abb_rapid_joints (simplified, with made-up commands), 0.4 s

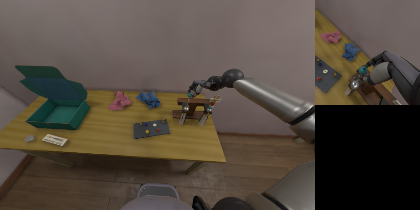R joints 121 62 63 99 -66 -46 22, 541 -154 307, -11 39 -91, 96 27 0, 10, tips 13 24 104, 13 54 105, 6 37 52, -9 36 47. Torso joints 844. Base. Camera 128 1 694, 65 3 -76, 5 -100 0
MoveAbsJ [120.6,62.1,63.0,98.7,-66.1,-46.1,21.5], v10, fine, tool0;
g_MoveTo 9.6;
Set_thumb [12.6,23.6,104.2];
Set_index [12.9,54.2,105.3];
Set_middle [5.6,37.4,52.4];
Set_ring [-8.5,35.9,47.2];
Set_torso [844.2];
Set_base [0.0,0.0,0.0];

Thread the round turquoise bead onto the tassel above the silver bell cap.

MoveAbsJ [120.0,64.2,64.2,97.6,-68.3,-47.8,22.7], v60, fine, tool0;
g_MoveTo 0.0;
Set_thumb [13.7,35.2,101.2];
Set_index [14.4,43.1,102.2];
Set_middle [5.5,37.4,52.3];
Set_ring [-8.5,35.4,47.5];
Set_base [-0.2,-0.1,0.0];
